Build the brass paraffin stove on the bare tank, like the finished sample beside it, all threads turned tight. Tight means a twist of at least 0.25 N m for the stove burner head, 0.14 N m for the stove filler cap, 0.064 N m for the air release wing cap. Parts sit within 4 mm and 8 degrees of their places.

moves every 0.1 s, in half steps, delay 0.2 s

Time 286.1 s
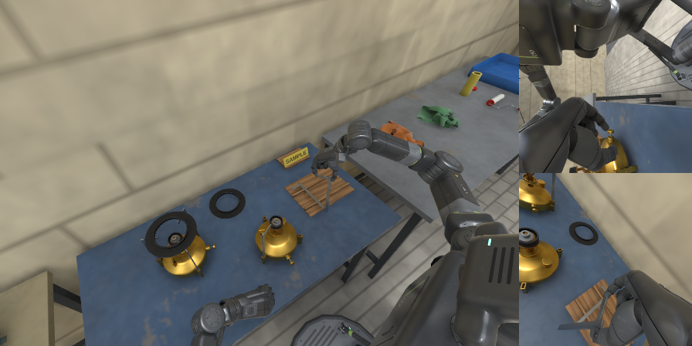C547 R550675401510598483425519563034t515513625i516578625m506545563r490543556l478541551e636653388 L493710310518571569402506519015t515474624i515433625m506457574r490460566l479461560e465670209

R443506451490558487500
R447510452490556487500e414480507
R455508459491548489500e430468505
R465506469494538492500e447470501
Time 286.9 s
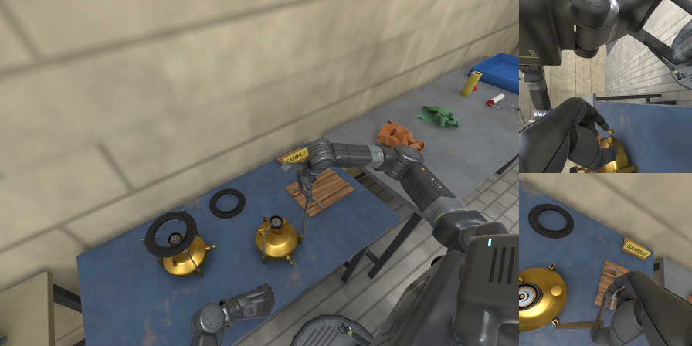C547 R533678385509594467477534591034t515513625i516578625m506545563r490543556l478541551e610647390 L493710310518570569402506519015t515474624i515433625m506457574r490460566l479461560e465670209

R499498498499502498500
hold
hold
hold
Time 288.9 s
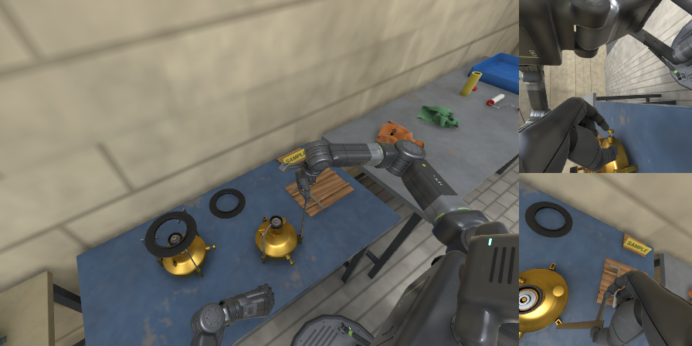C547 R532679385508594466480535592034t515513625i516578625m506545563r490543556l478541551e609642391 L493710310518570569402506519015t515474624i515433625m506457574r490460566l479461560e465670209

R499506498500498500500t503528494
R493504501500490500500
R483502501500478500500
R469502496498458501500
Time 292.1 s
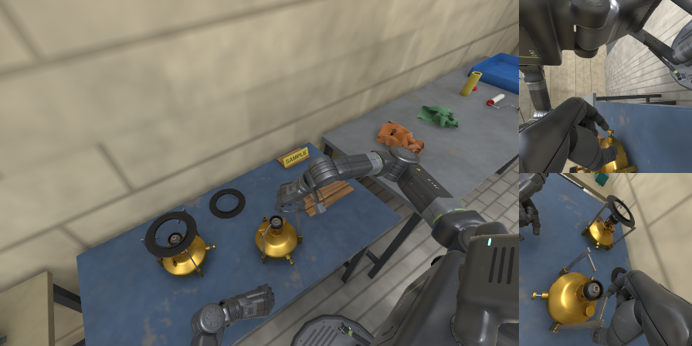C547 R519678367509599511400509504034t515513624i515578625m506545563r490543556l478541551e607648390 L493710310518570569402506519015t515474624i515433625m506457574r490460566l479461560e465670209

R517516492503500510500i501484497e530508499
R509516495501500504500t501516498i501485498e518504501
R504514499t501515498
R500508500
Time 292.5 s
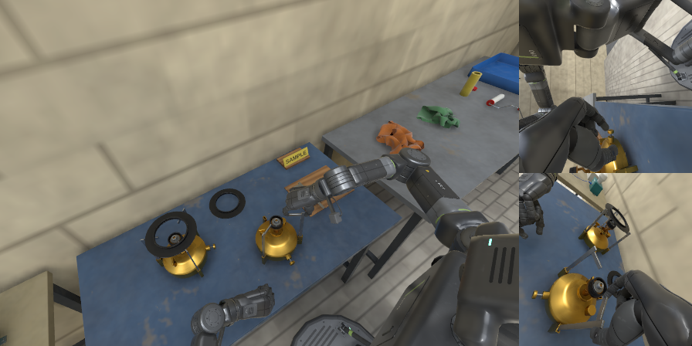C547 R523681365499599515400498504034t515512624i515578625m506545563r490543556l478541551e617651390 L493710310518570569402506519015t515474624i515433625m506457574r490460566l479461560e465670209

hold
hold
hold
Rt501507499i501493499 L488494507500494500500t500506500i500493500
Rt500500501i500499500 L472486519500484500500t500512500i500488500
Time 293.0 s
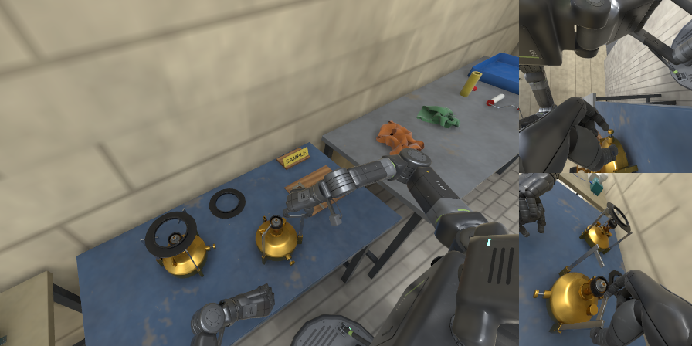C547 R523682365499599515400498504034t515513624i515578626m506545563r490543556l478541551e618651390 L493710310518570569402506519015t515474624i515433625m506457574r490460566l479461560e465670209

Rt500499500i500501500 L450474537500472503500t500516500i500483500
Rt500499500i500502500 L435464554500462503500t500515500i500485500
R503498500t500499500i500502500 L428456567500454503500
R503494500t500498500i500503500 L433454576500448503500e486482534
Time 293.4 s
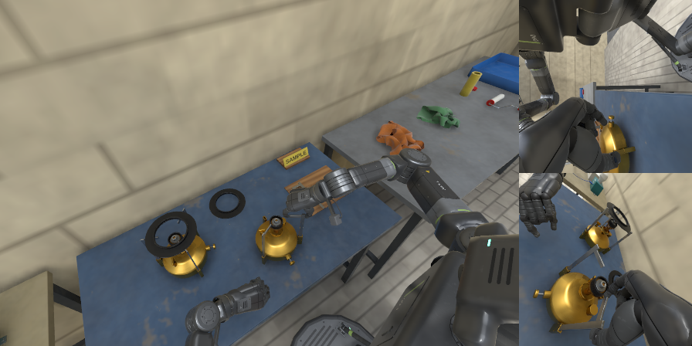C547 R523682365499599515400498504037t515510625i515580626m506545563r490543556l478541551e618651390 L485707316508571570400505505035t515487624i515418625m506457574r490460566l479461560e464670210

R502482499t500494500i500508500m500499504r500498503l500499501 L444452585500446503500
R500470497t500496500i500507500m500498507r500497504l501498505 L461452589500448503500
R503456500500502503500m500498507r500499505l500499504 L480456587500452503500
R505444509499506508500i500501500m500499507r500499503l501499503 L496458585500454503500
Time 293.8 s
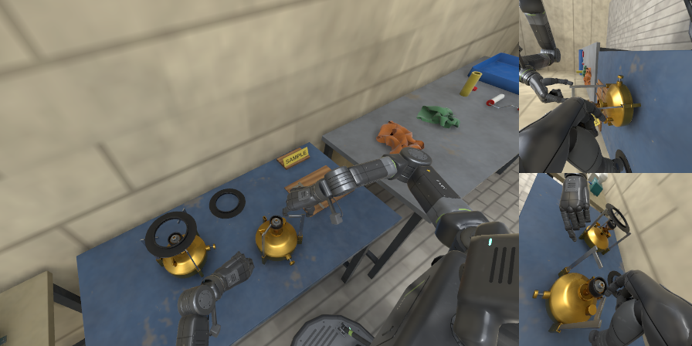C547 R523680365499599515400498504043t515507624i515586626m506545565r490542557l478541552e618650390 L471697332481571568405504470045t515494624i515412625m506457574r490460566l479461560e461667217

R509454528496514518500r500500502l500500502 L513462584500456503500
R515474552494522528500r500500502 L523462587500458503500
R519502576491530537500m500501502r500500502l500500502 L531464588500460503500
R522520595490538546500r500500502 L534464585501462504500
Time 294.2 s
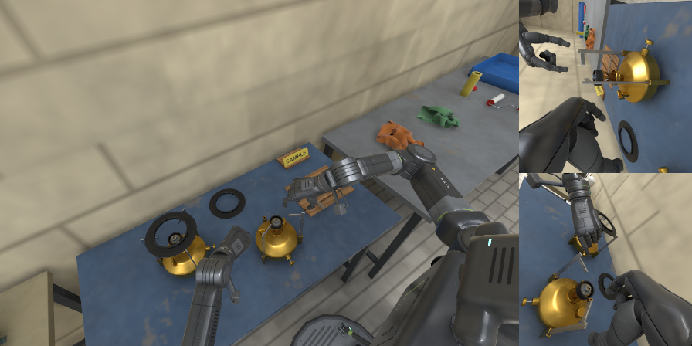C547 R524670370489598513402487513045t515505624i515588626m506543573r490541562l478540556e624648390 L470688352458572556421502438045t515494624i515412625m506457574r490460566l479461560e459664236

R524528601490540549500r500500502l501500502 L532472569500468503500
R524528598490540549500r500500502 L522480547501478502500
R523528597491540550500r500500502 L510490523501488502500
R519528592492540547500l500500501
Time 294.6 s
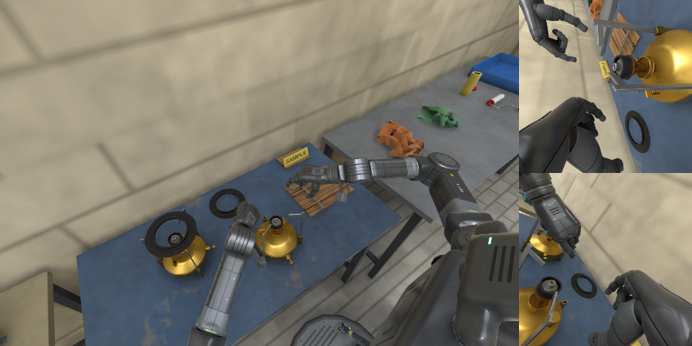C547 R528675391460591513419458541046t515505624i515588626m506544574r490541564l479540559e644656385 L475682366446571545437501422045t515494624i515412625m506457574r490460566l479461560e462664255

R518528588492538545500
R516524579492534542500
R513518559495526532500e511540481 L502500499
R507512538496518521500e501528489
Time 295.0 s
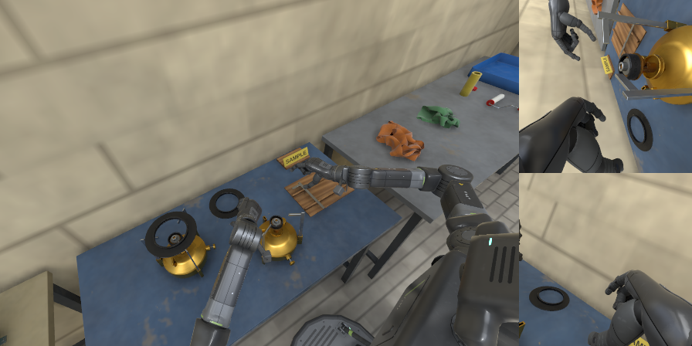C547 R530680407440577520445442560046t515505624i515588626m506544574r490541566l478539559e651662381 L475682367444571544439501421045t515494624i515412625m506457574r490460566l479461560e462664256

R504504518e498518494
Re499510496
R500498500501500502500
R499498498
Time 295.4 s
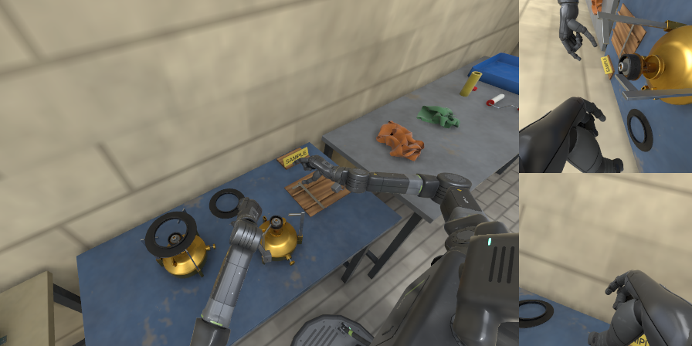C547 R532682415433570525459437567046t515505624i515588626m506544574r490541566l478539559e652669378 L475682367444570544438501421045t515494624i515412625m506457574r490460566l479461560e462664256

hold
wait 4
R498498497
hold
hold
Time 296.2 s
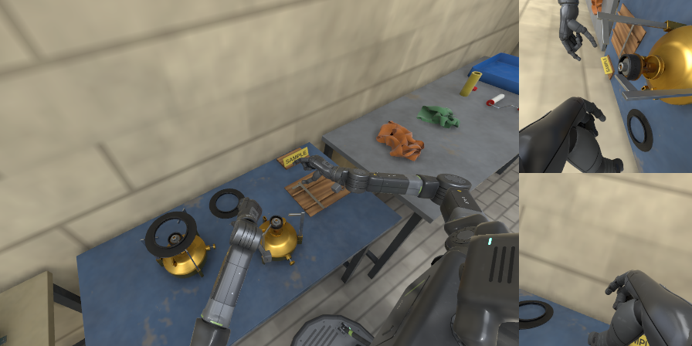C547 R532682415432569525460437566046t515505624i515588626m506544574r490541566l478539559e652670377 L475682367445570544438501421045t515494624i515412625m506457574r490460566l479461560e462664256

hold
B502499496
B506496484
B511492467
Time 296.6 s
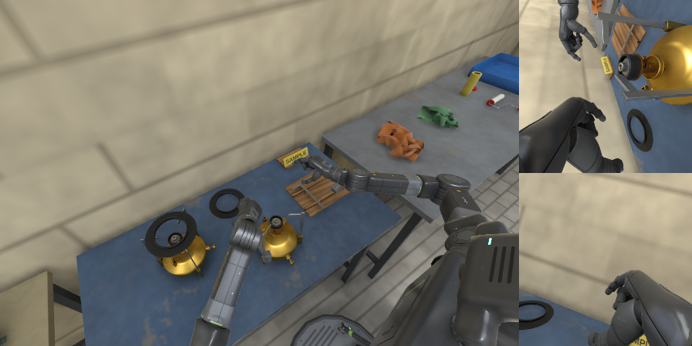C547 R531682415432569525460437566046t515505624i515588626m506544574r490541566l478539559e652670377 L475682367445570544438501421045t515494624i515412625m506457574r490460566l479461560e462664256

B516487450
B520484438
B522482433
B522482432
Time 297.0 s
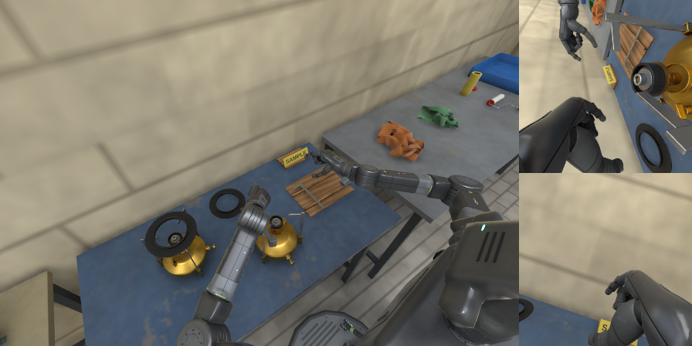C547 R547681425436569532467437570046t515505624i515588626m506544574r490541566l478539559e660670376 L486682384450570550430501429045t515494624i515412625m506457574r490460566l479461560e461664271

B520484438
B517487449
R499496494 B512490463
B506495480
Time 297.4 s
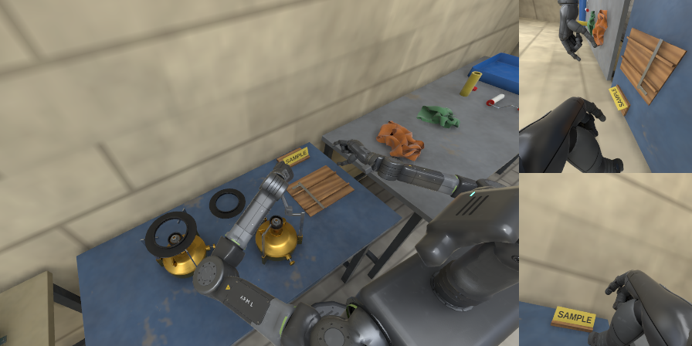C547 R580682442444569545482437576046t515505624i515588626m506544574r490541566l478539559e682670368 L512682414461571559417501444045t515494624i515412625m506457574r490460566l479461560e465664312

hold
hold
hold
hold
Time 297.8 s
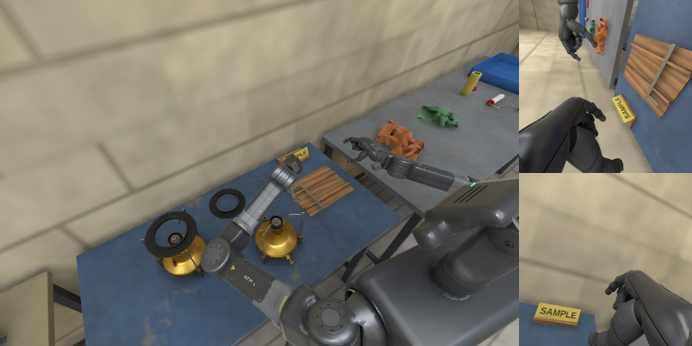C547 R585681443445569547485437576046t515505624i515588626m506544574r490541566l478539559e686670366 L516682417463570561415501447045t515494624i515412625m506457574r490460566l479461560e466664318

hold
hold
hold
L499488497
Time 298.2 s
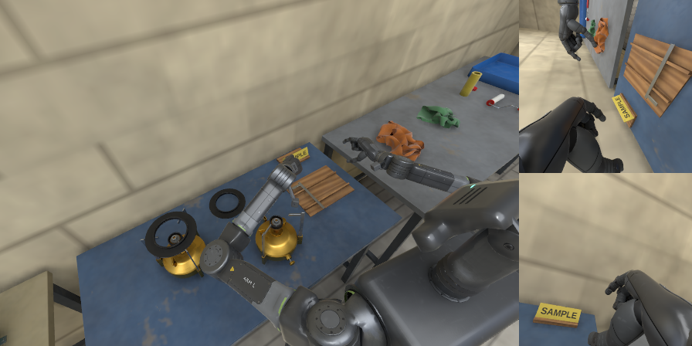C547 R585681443445569547485437576046t515505624i515588626m506544574r490541566l478539559e686670366 L516682417463570561415501447045t515494624i515412625m506457574r490460566l479461560e466664318

L499474497
L500454500
L500446500
L498450499
L499464497
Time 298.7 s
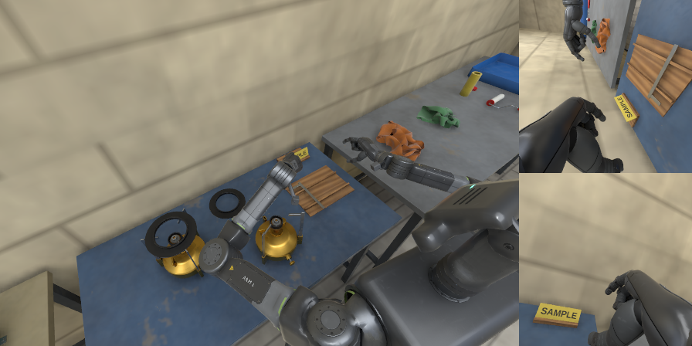C547 R585681443445569547485437576046t515505624i515588626m506544574r490541566l478539559e686670366 L516677417463570561415501447045t515494624i515412625m506457574r490460566l479461560e466662319

L499482497
hold
hold
hold
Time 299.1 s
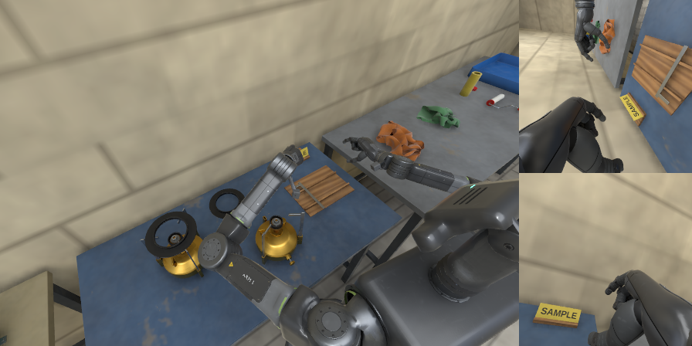C547 R585681443445569547485437576046t515505624i515588626m506544574r490541566l478539559e686670366 L516670417463570561415501447045t515494624i515412625m506457574r490460566l479461560e466658321

L503502502
L513512506501498498500e505494508
L525526513499498497500e509488515
L535540519499496497500e513486520
L546556524499496497500e519486526
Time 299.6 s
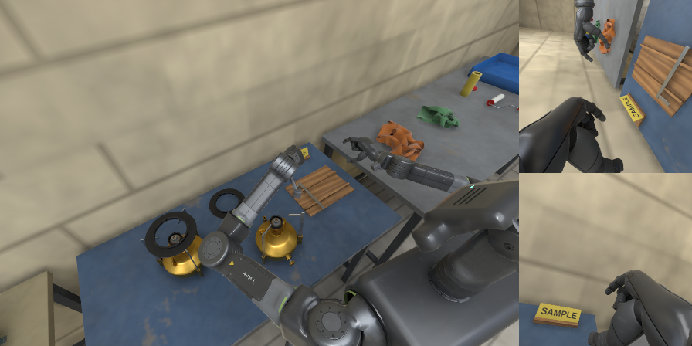C547 R585681443445569547485437576046t515505624i515588626m506544574r490541566l478539559e686670366 L518671418463571560415501447045t515494624i515412625m506457574r490460566l479461560e466658321

L553566525501496498500e523482531
L551574524501498498500e527478533
L548576520e526478530
L541576513e528472531
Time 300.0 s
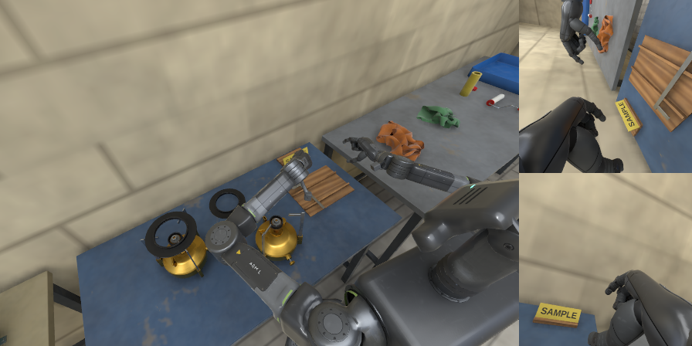C547 R585682443445569547485437576046t515505624i515588626m506544574r490541566l478539559e686670366 L529686424463571559417503444045t515494624i515412625m506457574r490460566l479461560e472653328

L532576508502504501500e525474527
L523566505e525474525
L515558502499506502500e520482517
L507542500e518482516
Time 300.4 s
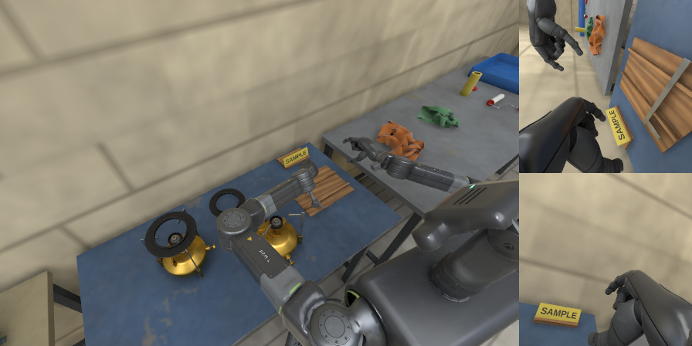C547 R585682443445569547485437576046t515505624i515588626m506544574r490541566l478539559e686670367 L536701427463571560416502446045t515494624i515412625m506457574r490460566l479461560e477648334

L501530498499504502500e511490509
L499514497e507494507
hold
L499500497
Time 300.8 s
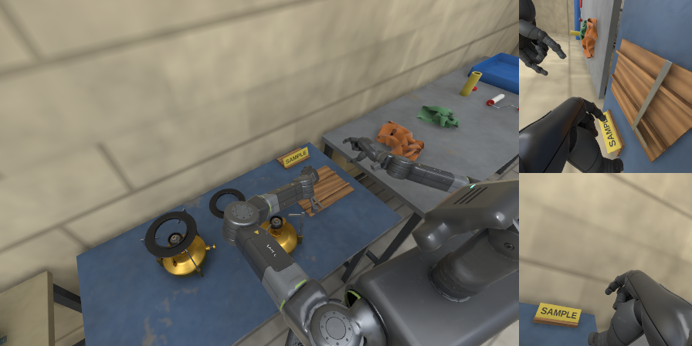C547 R585681443445569547485437576046t515505624i515588626m506544574r490541566l478539559e686670366 L537708427464571561415501448045t515494624i515412625m506457574r490460566l479461560e480646336

hold
hold
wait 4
L499498497e504488505
Le512464512
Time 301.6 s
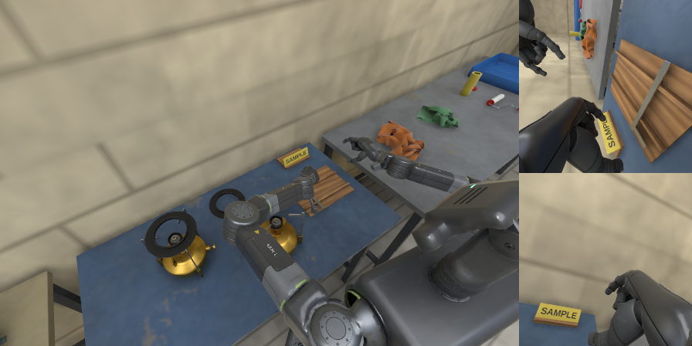C547 R585681443445569547485437576046t515505624i515588626m506544574r490541566l478539559e686670366 L537708427464571561415501448045t515494624i515412625m506457574r490460566l479461560e480646337

Le518440513
Le524434515
L500496500e530440516
Le534448517
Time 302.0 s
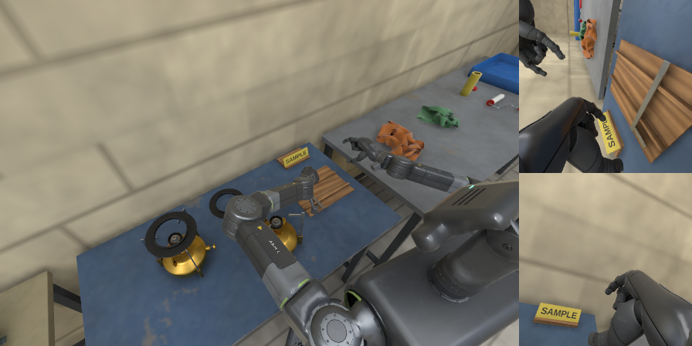C547 R585682443445569547485437576046t515505624i515588626m506544574r490541566l478539559e686670367 L537708427464571561415501448045t515494624i515412625m506457574r490460566l479461560e482639338

Le537442513
Le541448513
Le540452511
L499498497e534466509
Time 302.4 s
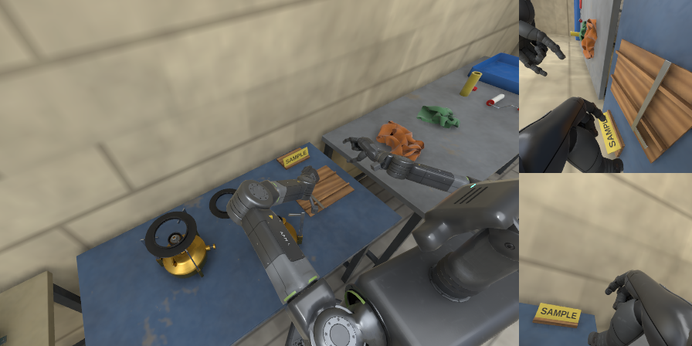C547 R585682443445569547485437576046t515505624i515588626m506544574r490541566l478539559e686670366 L537708427464571561414501448045t515494624i515412625m506457574r490460566l479461560e491625342

Le523476505
hold
hold
hold
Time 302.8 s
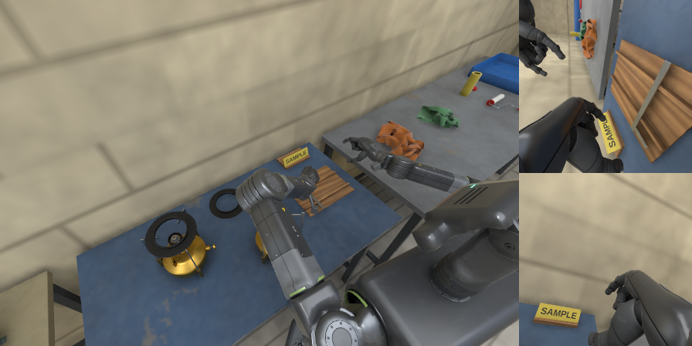C547 R585681443445569547485437576046t515505624i515588626m506544574r490541566l478539559e686670366 L537708427464571561414501448045t515494624i515412625m506457574r490460566l479461560e495620343

L498510499
L498522499e489532503
L499538497e480552502
L499546497e480562502
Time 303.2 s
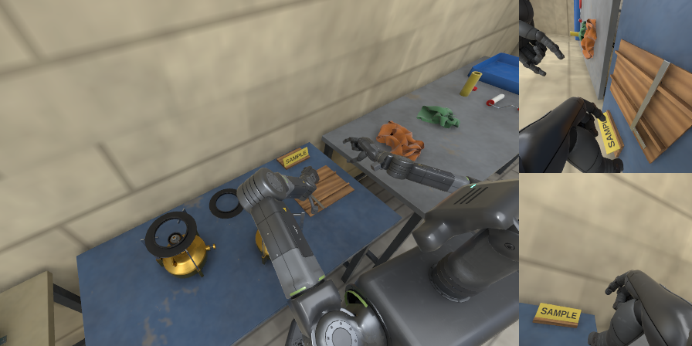C547 R585681443445569547485437576046t515505624i515588626m506544574r490541566l478539559e686670366 L537710427464571561414501448045t515494624i515412625m506457574r490460566l479461560e495622343

L499542497e484552499
L497530498e493540500
L499514497e496518500
Le497506498
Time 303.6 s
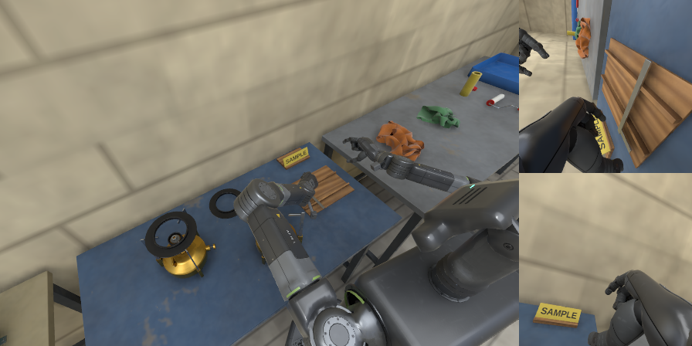C547 R585682443445569547485437576046t515505624i515588626m506544574r490541566l478539559e686670366 L537718427464571560415501448045t515494624i515412625m506457574r490460566l479461560e492631344

hold
hold
hold
hold
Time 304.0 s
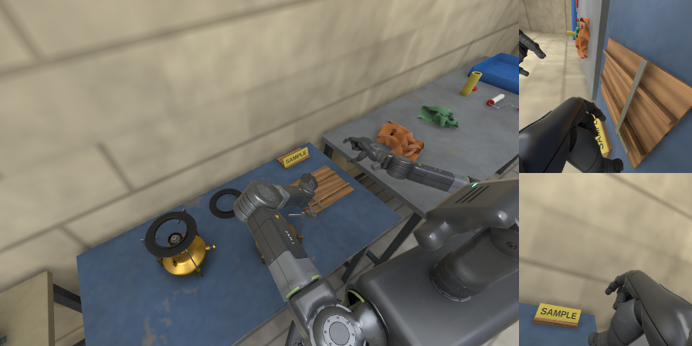C547 R585681443445569547485437576046t515505624i515588626m506544574r490541566l478539559e686669366 L537719427464571561415501448045t515494624i515412625m506457574r490460566l479461560e491634344

hold
L496504507
L494512517e502526504
L491522525e502542504
L490528527e500548500
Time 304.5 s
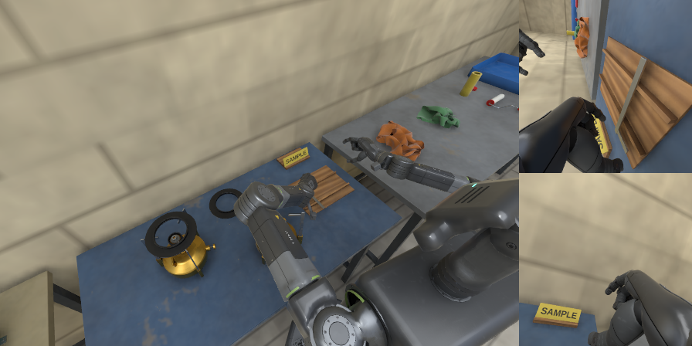C547 R585681443445569547485437576046t515505624i515588626m506544574r490541566l478539559e686670366 L537721429464571561415501448045t515494624i515412625m506457574r490460566l479461560e492636344

L489526526502500501500e501546498
L491530515e499548497
L494520510e499536497
L494512506e498524496
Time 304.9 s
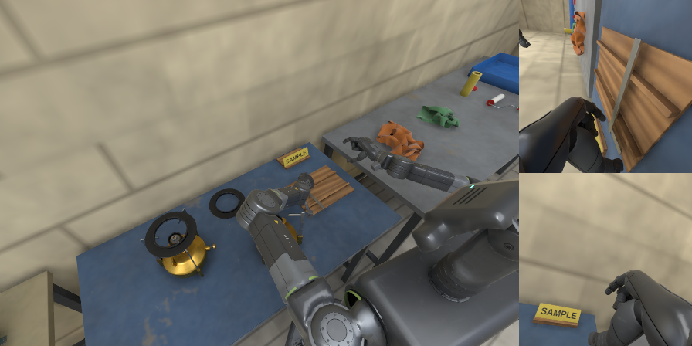C547 R585682443445569547485437576046t515505624i515588626m506544574r490541566l478539559e686670366 L535727434464571561415501448045t515494624i515412625m506457574r490460566l479461560e492645344

L497506501
hold
hold
Lt500496500i500503500
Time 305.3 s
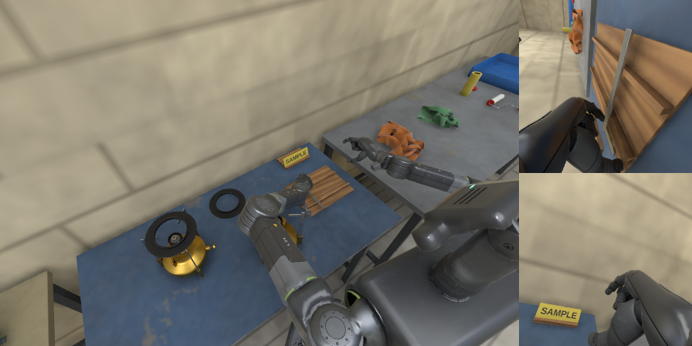C547 R585681443445569547485437576046t515505624i515588626m506544574r490541566l478539559e686670366 L534729435464571561415501448045t515494624i515412625m506457574r490460566l479461560e492648343

L498498499t500494500i500505500
Li500505500
Lt500495500i500505500
Lt500496500i500505500
Li500505500
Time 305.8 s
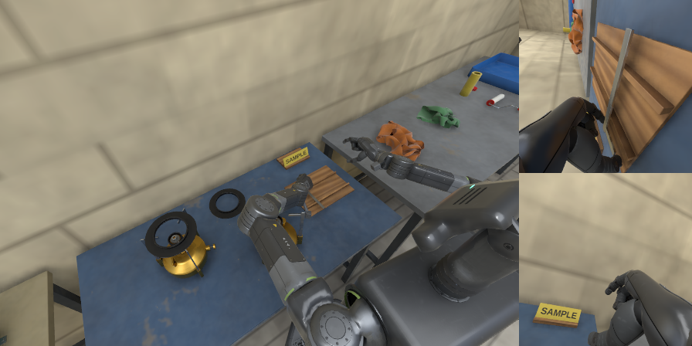C547 R585681443445569547485437576046t515505624i515588626m506544574r490541566l478539559e686670367 L534729435464571561415501448038t515489624i515417625m506457574r490460566l479461560e492649343

Lt499500500i500501500
Lt500496500i500505500m500500498r500500498l500499498
Lt500494500i500506500m500500497r500500497l501500497
Lt501493500m500500497
Lt501492499i501507499m500500497r500500497l500500497
